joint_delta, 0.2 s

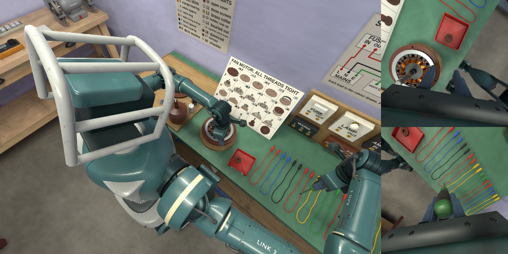R joints 118 83 -111 92 -86 97 -54, 401 -508 272, 0 0 -100, 89 -46 0, 29. L joints 77 1 -87 94 -106 84 20, 371 -119 165, 5 -17 -98, -95 -30 0, 43. Torso joints 448. Base. Camera -10 -288 928, 36 37 -85, 67 -74 -3

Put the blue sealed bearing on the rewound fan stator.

R500500500500500501500472 L530555537583543555561500 B500500500
